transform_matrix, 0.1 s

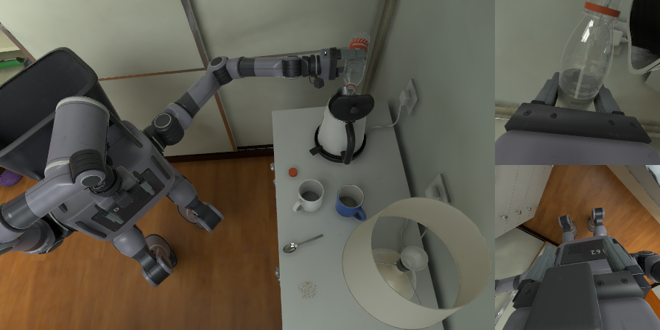R 279 18 1089, 0 0 -100, 0 -100 0, 94. L 416 797 1035, 74 68 2, 0 2 -100, 61. Camera 773 88 1843, -41 24 -88, 70 70 -13
right matrix: 1.000 0.001 0.000 0.279 0.001 -1.000 0.001 0.018 0.000 -0.001 -1.000 1.089; gripper: 0.094
left matrix: 0.675 0.002 0.737 0.416 -0.737 0.023 0.675 0.797 -0.016 -1.000 0.017 1.035; gripper: 0.061

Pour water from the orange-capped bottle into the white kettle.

left matrix: 0.675 0.000 0.737 0.415 -0.737 0.032 0.675 0.796 -0.024 -0.999 0.021 1.036; gripper: 0.054
